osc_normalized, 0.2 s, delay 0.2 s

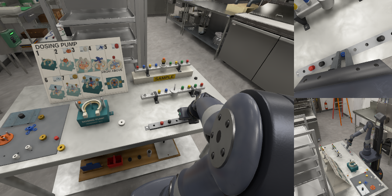R 372 -143 28, 47 -6 -88, -14 -99 -1, 15. Base. Camera 20 134 543, 71 -17 -69, -23 -97 0

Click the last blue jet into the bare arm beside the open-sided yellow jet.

[0.001, 0.002, 0.143, 0.000, 0.000, 0.000, 0.99, 0.000, 0.000, 0.000]
